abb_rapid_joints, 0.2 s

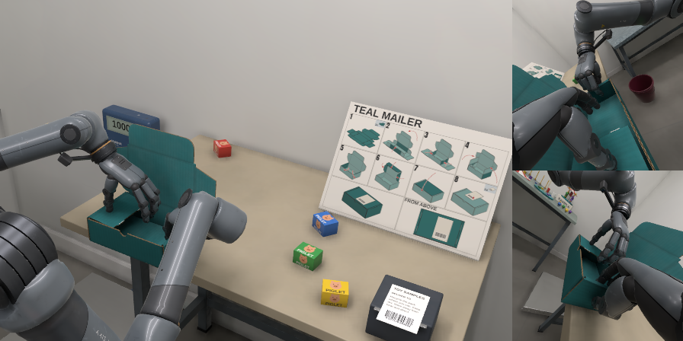R joints 13 20 -3 109 66 -79 -48, 552 -131 42, 17 30 -94, 32 89 34, 0, tips 14 40 121, 25 59 123, 6 45 63, -14 43 56. L joints 42 36 -38 104 73 -73 -22, 551 7 82, 0 -5 -100, -20 98 -5, 86, tips 16 7 123, 28 -96 125, 6 -96 124, -17 -97 121. Torso joints 622. Base. Camera -275 -765 801, 78 41 -48, 49 -87 5
T_ROB_R: MoveAbsJ [12.7,19.9,-3.4,109.3,66.0,-79.5,-48.5], vmax, fine, tool0;
T_ROB_R: g_MoveTo 0.0;
T_ROB_R: Set_thumb [14.0,40.5,121.3];
T_ROB_R: Set_index [24.6,58.8,123.0];
T_ROB_R: Set_middle [5.6,45.2,63.3];
T_ROB_R: Set_ring [-13.6,42.8,56.4];
T_ROB_L: MoveAbsJ [42.1,35.6,-38.0,104.3,72.8,-72.6,-22.3], vmax, fine, tool0;
T_ROB_L: g_MoveTo 86.4;
T_ROB_L: Set_thumb [15.8,6.8,122.6];
T_ROB_L: Set_index [28.1,-95.9,124.9];
T_ROB_L: Set_middle [5.6,-96.2,124.4];
T_ROB_L: Set_ring [-17.1,-96.7,121.2];
Set_torso [622.1];
Set_base [0.0,0.0,0.0];

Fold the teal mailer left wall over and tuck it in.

T_ROB_R: MoveAbsJ [12.8,19.9,-3.4,109.0,66.1,-79.4,-48.5], vmax, fine, tool0;
T_ROB_R: Set_thumb [18.8,55.3,116.0];
T_ROB_R: Set_index [23.6,46.8,118.0];
T_ROB_R: Set_middle [5.6,45.9,63.3];
T_ROB_R: Set_ring [-13.5,42.9,56.4];
T_ROB_L: MoveAbsJ [44.2,34.2,-41.9,101.6,69.9,-74.1,-20.9], vmax, fine, tool0;
T_ROB_L: g_MoveTo 89.7;
T_ROB_L: Set_thumb [17.4,7.2,123.0];
T_ROB_L: Set_index [28.1,-98.9,124.9];
T_ROB_L: Set_middle [5.6,-99.2,124.4];
T_ROB_L: Set_ring [-17.5,-98.0,121.1];
